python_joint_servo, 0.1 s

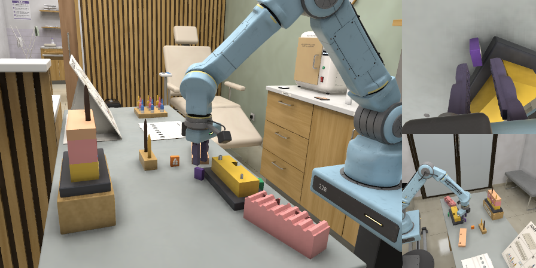R joints -1 37 -15 101 0 51 22, 569 -89 57, 0 0 -100, -83 -55 0, 23. Torso joints 503. Camera 832 620 360, -34 -89 -30, -94 35 3
arm.servo_j([-0.010, 0.640, -0.263, 1.771, -0.003, 0.885, 0.383])
arm.gripper.move(0.023)
torso.move(0.503)

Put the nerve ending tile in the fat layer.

arm.servo_j([-0.009, 0.650, -0.260, 1.774, 0.005, 0.869, 0.385])
